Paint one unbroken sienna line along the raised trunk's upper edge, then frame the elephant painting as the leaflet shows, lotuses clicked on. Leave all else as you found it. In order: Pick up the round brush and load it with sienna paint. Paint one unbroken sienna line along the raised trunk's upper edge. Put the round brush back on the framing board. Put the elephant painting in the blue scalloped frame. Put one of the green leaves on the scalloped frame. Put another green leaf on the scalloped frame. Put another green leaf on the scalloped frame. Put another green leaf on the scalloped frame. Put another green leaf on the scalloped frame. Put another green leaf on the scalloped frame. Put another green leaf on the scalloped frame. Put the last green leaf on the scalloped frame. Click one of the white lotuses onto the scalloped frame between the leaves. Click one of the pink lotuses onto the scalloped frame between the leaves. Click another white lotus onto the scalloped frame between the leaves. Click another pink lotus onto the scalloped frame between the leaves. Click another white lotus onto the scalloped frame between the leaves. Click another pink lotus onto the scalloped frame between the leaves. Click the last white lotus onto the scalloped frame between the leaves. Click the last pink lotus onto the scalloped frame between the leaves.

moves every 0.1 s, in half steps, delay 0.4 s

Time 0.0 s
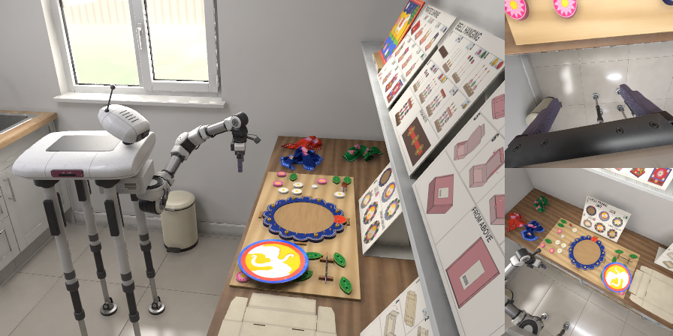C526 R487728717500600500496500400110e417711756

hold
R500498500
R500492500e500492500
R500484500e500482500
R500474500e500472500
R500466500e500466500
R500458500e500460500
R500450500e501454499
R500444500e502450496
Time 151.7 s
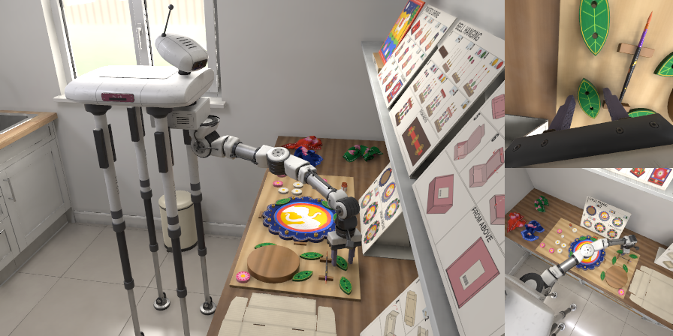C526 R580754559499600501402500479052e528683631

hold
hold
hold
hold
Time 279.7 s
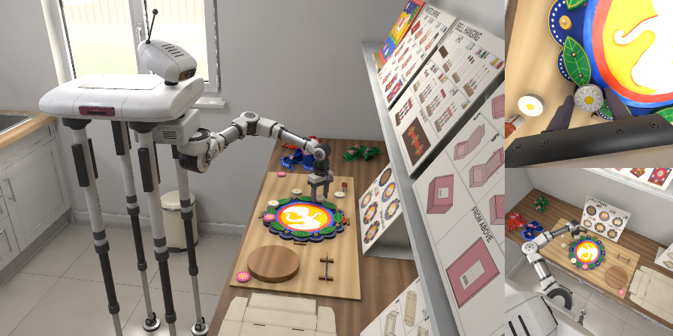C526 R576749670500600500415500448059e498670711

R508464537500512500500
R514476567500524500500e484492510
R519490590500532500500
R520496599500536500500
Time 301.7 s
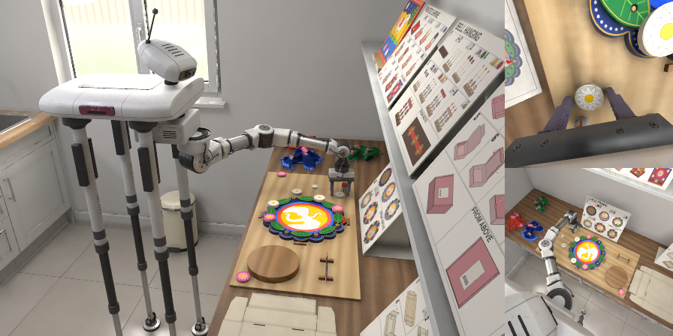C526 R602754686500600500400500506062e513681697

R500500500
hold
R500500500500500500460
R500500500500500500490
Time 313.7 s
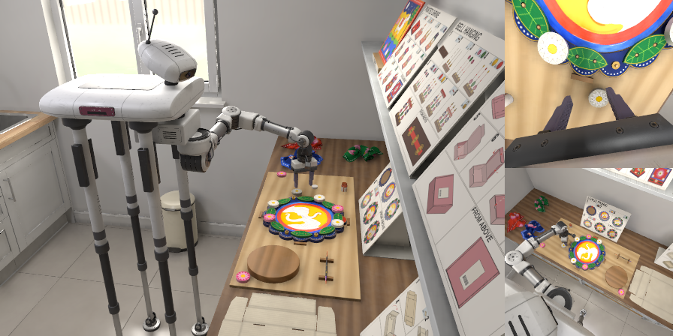C526 R559741691499600500405499470062e475667723

R458500607501482501500
R459502605500482500500
R462508597501484499500e463504505
R468518580501488499500
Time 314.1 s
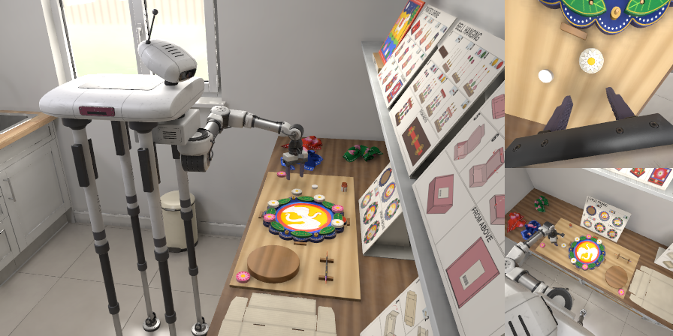C526 R550741715499600499410499457062e460667727

R474526563501492501500
R482532545
R489526529
hold
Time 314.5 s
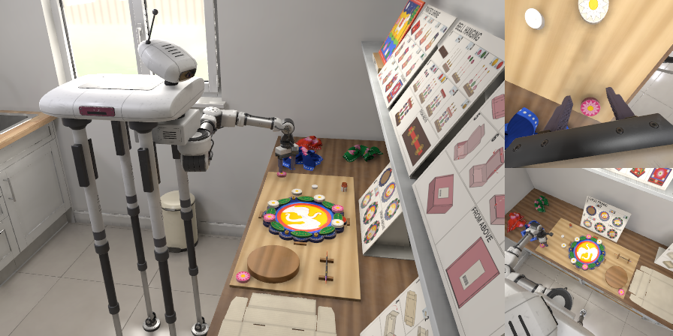C526 R542742736500600500416499446062e452669728

hold
hold
hold
hold
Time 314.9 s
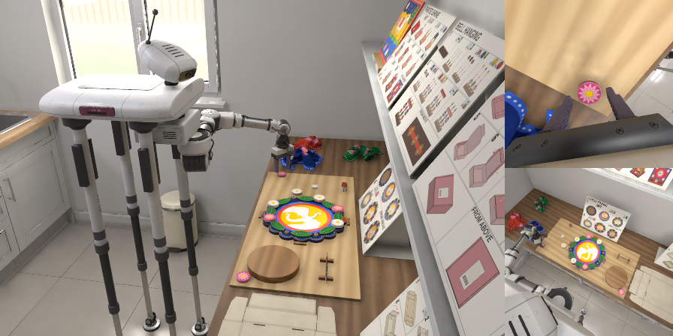C526 R539747744499600499417499444062e451672729

hold
hold
hold
hold
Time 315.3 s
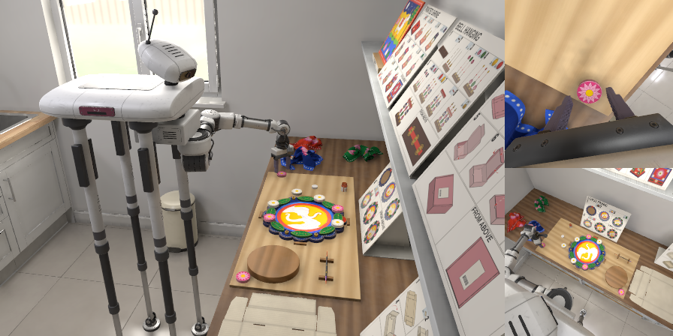C526 R539748744499600500417499444062e451673729

hold
hold
hold
hold
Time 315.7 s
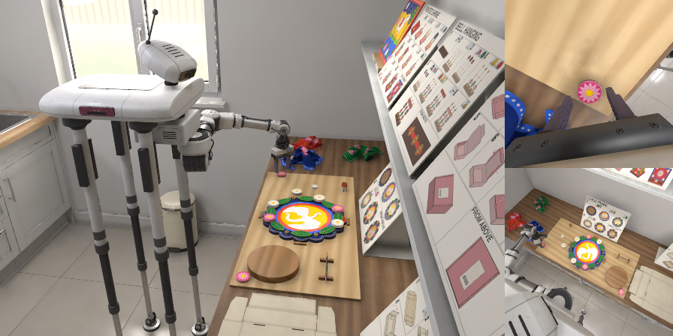C526 R539748744499600500417499444062e451672729

hold
hold
hold
hold
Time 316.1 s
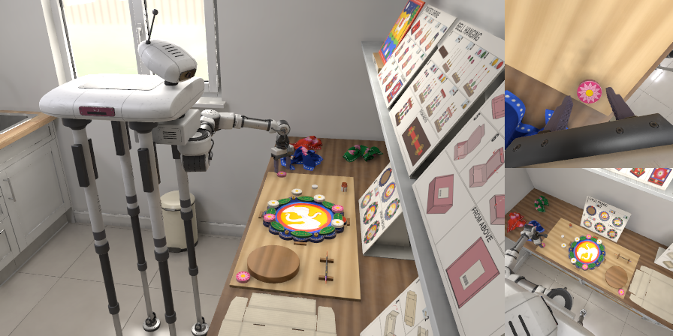C526 R539748744499600500417499444062e451672729

hold
R499512501
R499524501
R499532501
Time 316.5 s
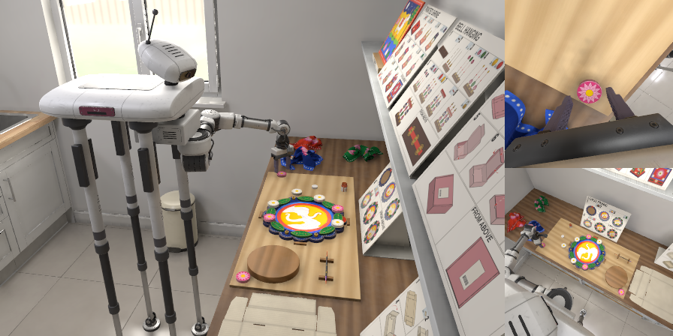C526 R539748744499600500417499444062e451672729

R500530500
R500520500
hold
hold
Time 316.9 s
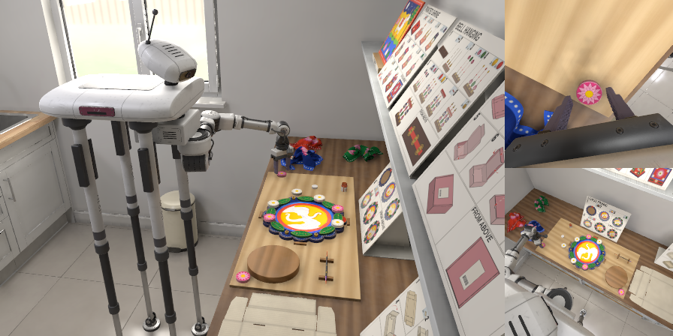C526 R539750744499600500417499444062e451674729

R500498500501500499460
R500500500501500499460e500492500
R500500500500498500460
hold
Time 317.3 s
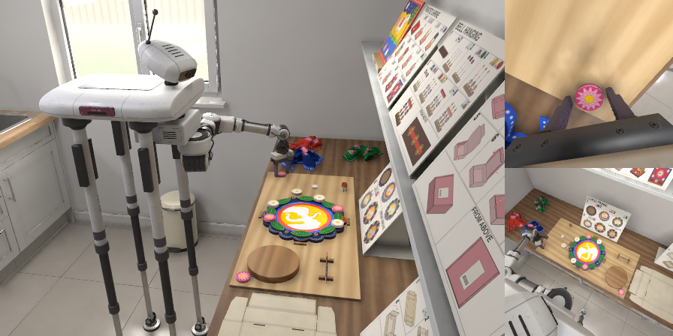C526 R539754744499600500417499444062e452676729

R500500500500500500460
R500500500500500500490
R500496500500500500490
R500480500500500500490
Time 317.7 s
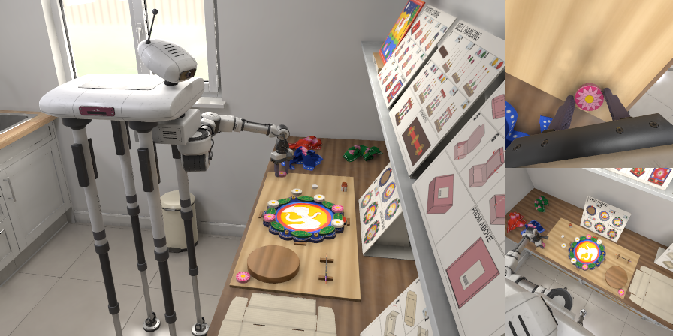C526 R539754744499600500417500444048e451675729

R500462494
R503446472500492500500
R508444445500482500500e496460496
R513460415500472500500e503460494
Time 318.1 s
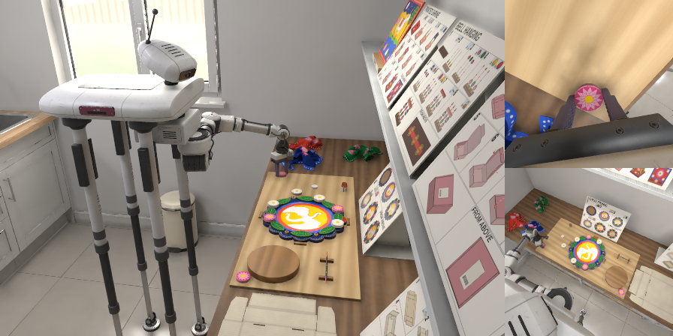C526 R539754744499600500417499444048e452675729

R514484396499466501500e510476496
R515498383497464500500e518486496
R517500384497464500500e526484495
R517500384500464500500
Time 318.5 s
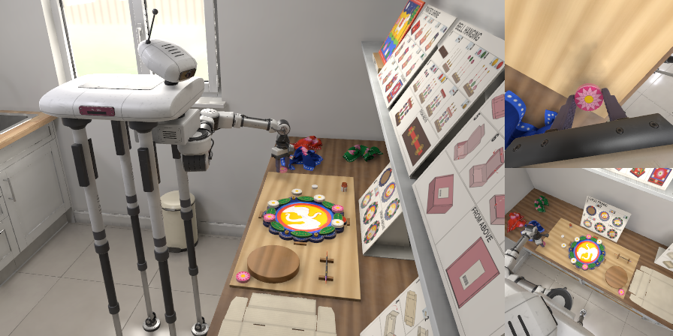C526 R539744739499600501421500439048e450670729

R515500383500464500500
R517500382500462500500e544486491
R517500384497462500500e550486488
R515500389499464501500
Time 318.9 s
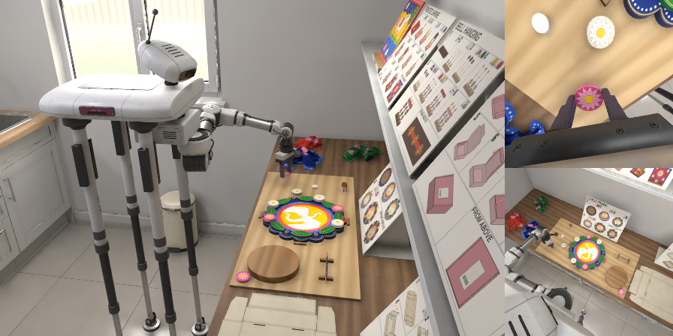C526 R542742717500600500438500422048e454665728

R515502394500468500500
R512510417500476500500
R508516445
R503514475499496499500e517502495
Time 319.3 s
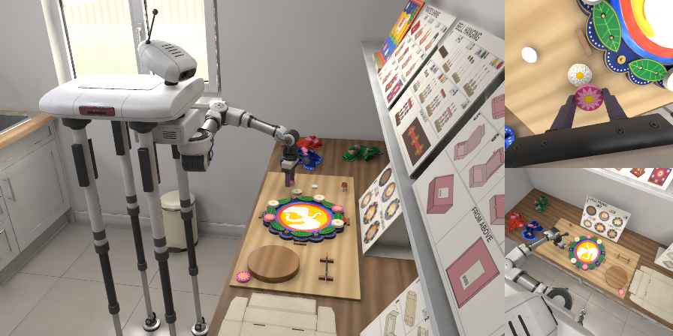C526 R545742694500600501460500408048e463662726

R502506493499498499500
hold
hold
R500500500
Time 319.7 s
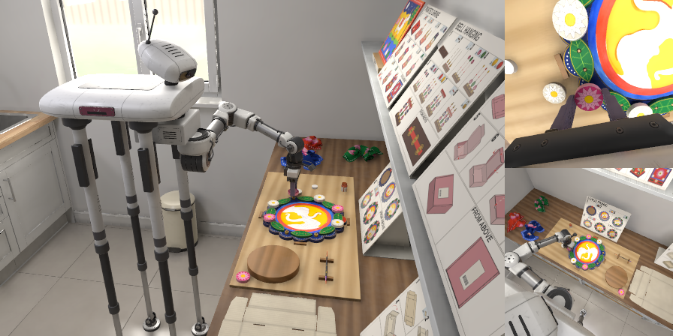C526 R547744676499600501476500403048e474663723

hold
hold
hold
hold
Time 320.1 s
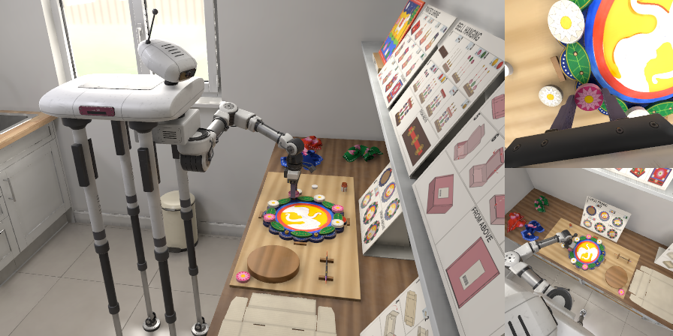C526 R547745676500600500477500403048e473663723

hold
hold
hold
hold
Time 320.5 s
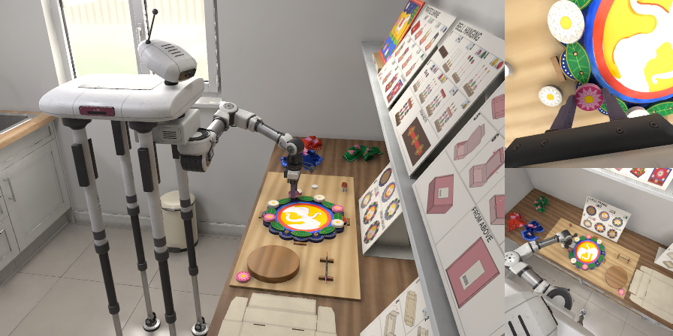C526 R547745676500600500477500403048e473663723

hold
hold
hold
hold
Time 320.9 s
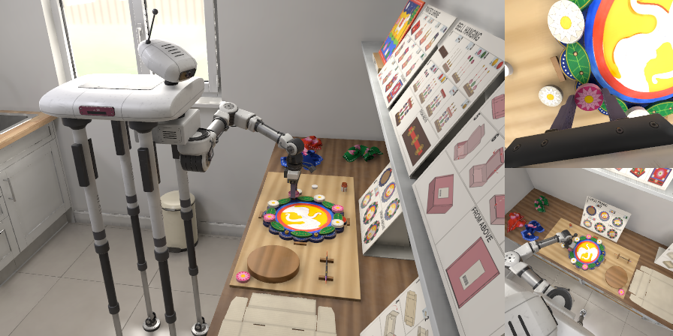C526 R547745676500600500476500403048e473663723

hold
hold
hold
hold
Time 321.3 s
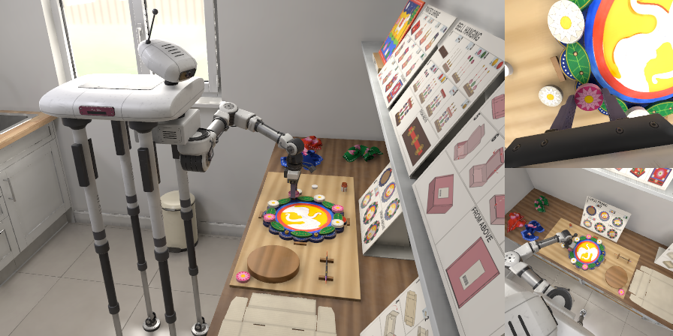C526 R547745676500600500476500403048e473663723

hold
hold
hold
R500508500501500501500
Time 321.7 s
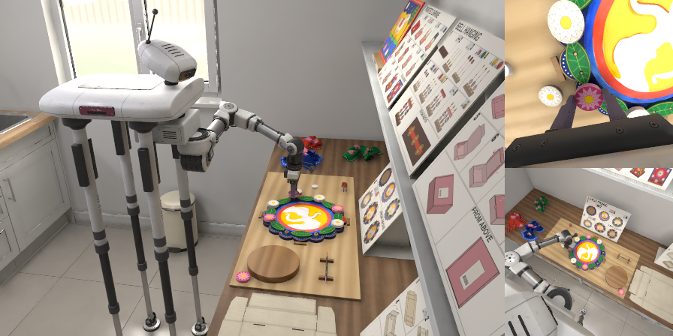C526 R547745676500600500476500403048e473663723

R500518500
R501522499
R501520499
R500520500
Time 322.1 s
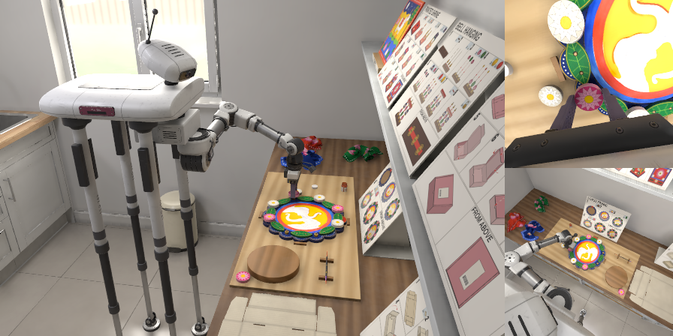C526 R547745676500600500476500403048e473663723

R500524500
hold
R500522500
hold
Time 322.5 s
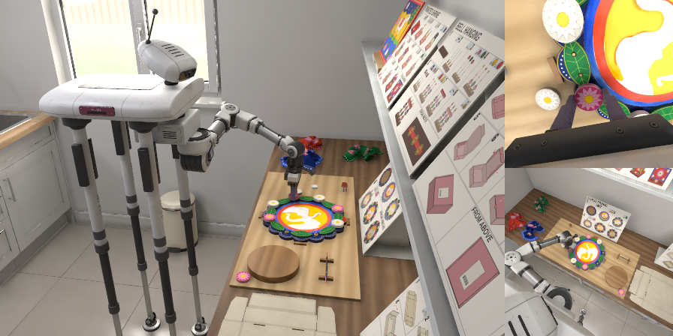C526 R547748675499600501476501403048e475665723

hold
hold
hold
hold
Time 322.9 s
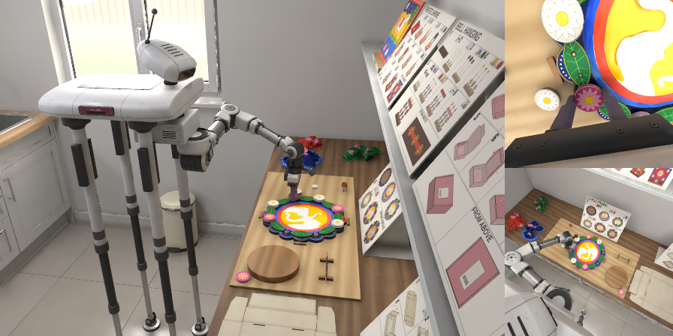C526 R547749675500600501477501403048e475665723

R500508500
R500498500
R500496500
hold
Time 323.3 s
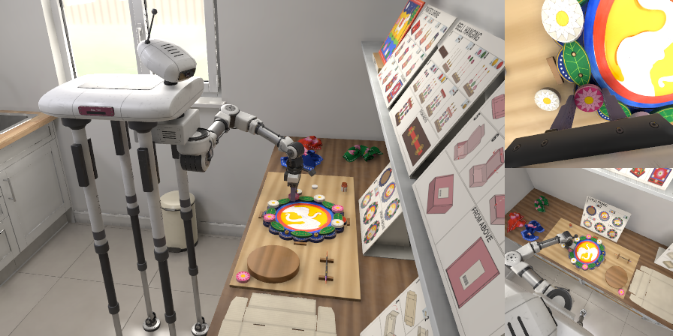C526 R547749675500600501477501403048e475665723

hold
hold
hold
hold
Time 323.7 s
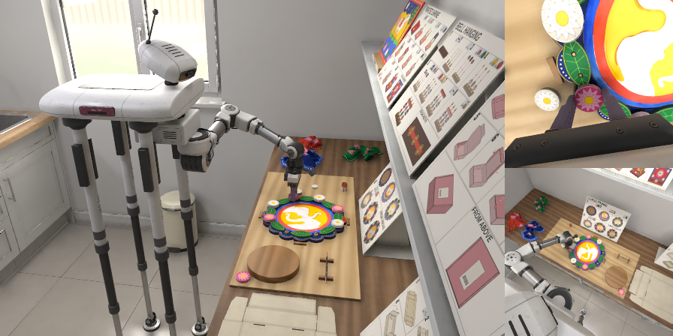C526 R547749675499600501477501403048e474665723

hold
hold
hold
hold
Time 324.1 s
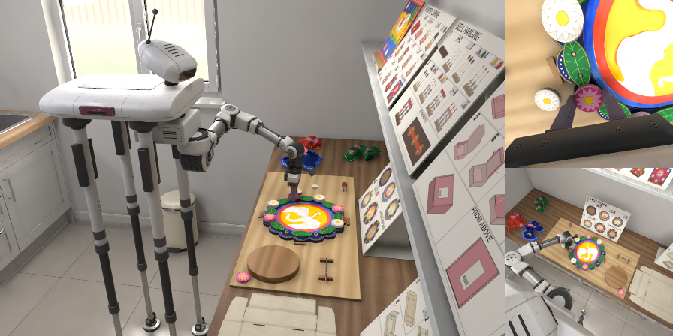C526 R547749675499600501477501403048e474665723

hold
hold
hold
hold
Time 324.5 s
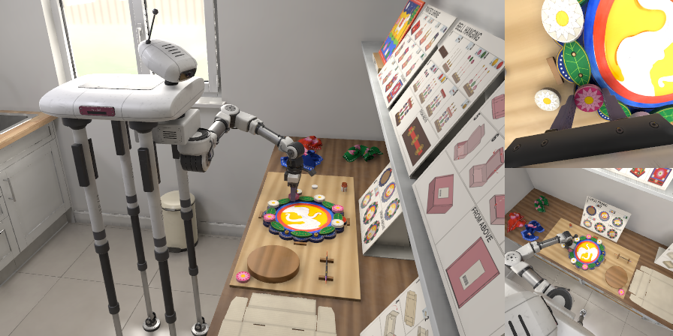C526 R548749675499600501477501403048e474665723

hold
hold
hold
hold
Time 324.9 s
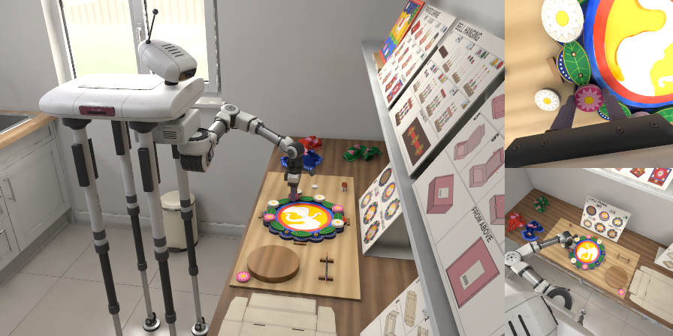C526 R548749675499600501477501403048e474665723

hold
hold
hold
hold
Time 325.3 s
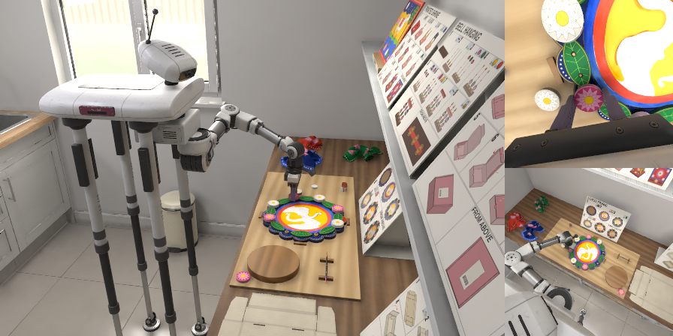C526 R548749675499600501477501403048e474665723

R500500500
hold
hold
hold
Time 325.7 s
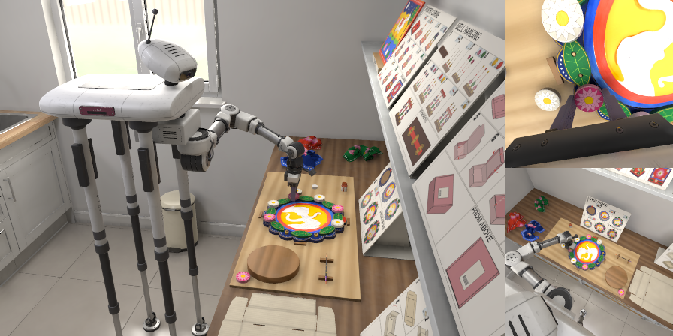C526 R548749675499600501477501403048e474665723

R500500500500500500511
hold
hold
hold
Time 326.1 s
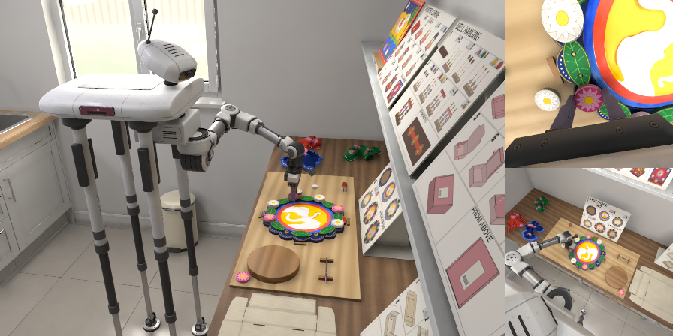C526 R548749675499600501477501403048e475665723

R500498500
R500486500
R501472504500500500503
R505460520500498500500
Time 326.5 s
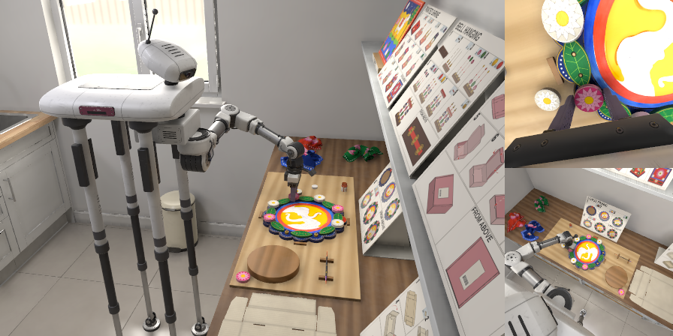C526 R548749675500600501477501403059e475665723

R510458543500496500500
R517472561500496500500e482488504
R520496573500494500500e487500504
R520518567e491514505
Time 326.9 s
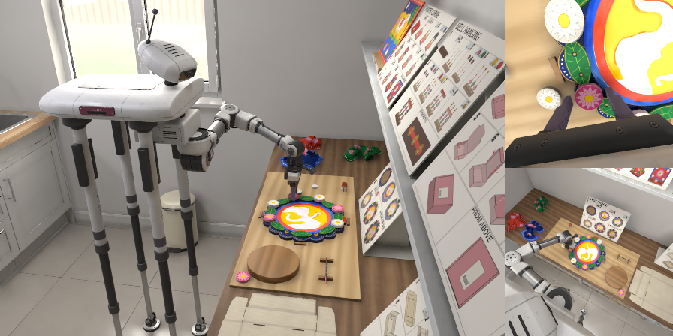C526 R548746676499600501477501403062e474664723

R514530556500496500500e498522504
R510532537
R505528526
R504520513
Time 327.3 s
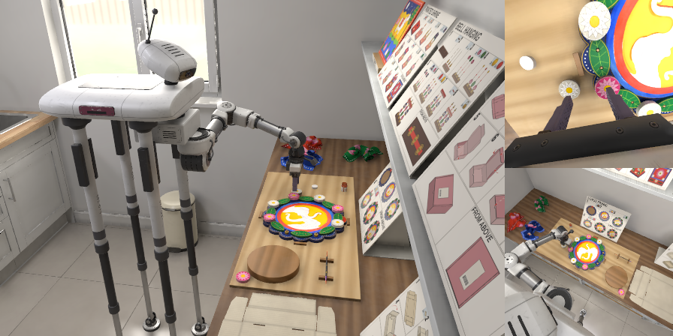C526 R551741686500600501479501402062e471662724

R503508506500500500500
R501502501
hold
hold
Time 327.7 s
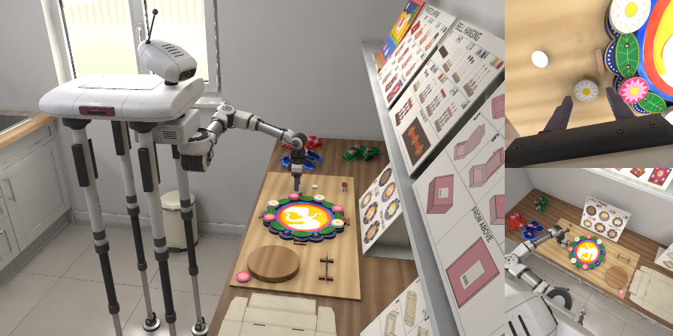C526 R553747695499600500481500402062e470667725

hold
hold
hold
hold
